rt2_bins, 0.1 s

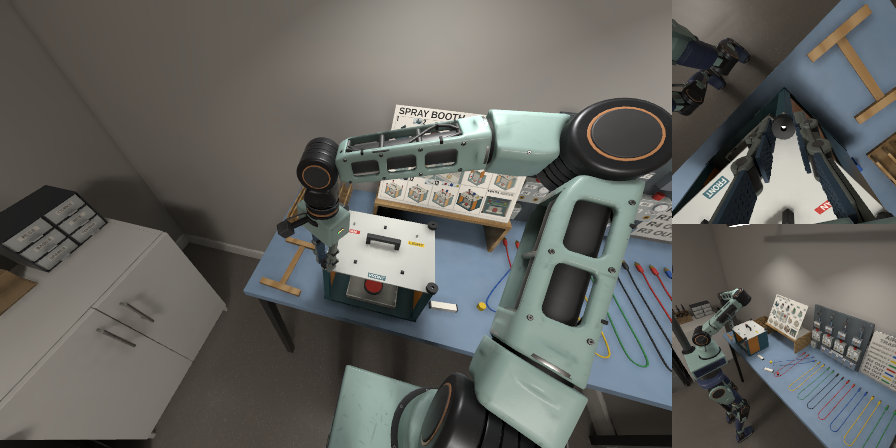R 311 268 213, 0 0 -100, 49 87 0, 24. Base. Head 15 49. Camera -4 155 727, 64 18 -75, 27 -96 0

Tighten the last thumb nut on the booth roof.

0 128 128 128 128 128 86 231 128 128 128 128 128
